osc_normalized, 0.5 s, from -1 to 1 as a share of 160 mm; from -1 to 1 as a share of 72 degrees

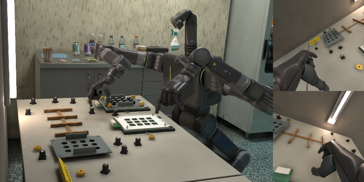R 516 -76 82, 13 26 -96, 89 -45 0, 35, tips 15 13 124, 15 82 126, 6 44 74, -10 40 66, -21 39 60. L 450 358 178, 0 -3 -100, -100 3 0, 72, tips 15 12 123, 16 -105 124, 7 -44 75, -10 -40 66, -22 -39 60. Base. Camera 1280 1332 568, -55 -80 -25, -83 56 6

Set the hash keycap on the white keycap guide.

[0.717, -0.592, -0.017, 0.054, -0.043, -0.142, 0.54, 0.003, 0.030, -0.002, 0.001, -0.042, 0.000, 0.000, 0.001, 0.002, 0.000, 0.000, 0.000, 0.001, 0.004, -0.006, 0.006, 0.045, 0.038, 0.008, 0.003, 0.010, -0.49, 0.000, 0.000, 0.000, 0.000, 0.000, 0.000, 0.000, 0.000, 0.000, 0.000, 0.000, 0.000, 0.000, 0.000, 0.000, 0.000, 0.000, 0.000]
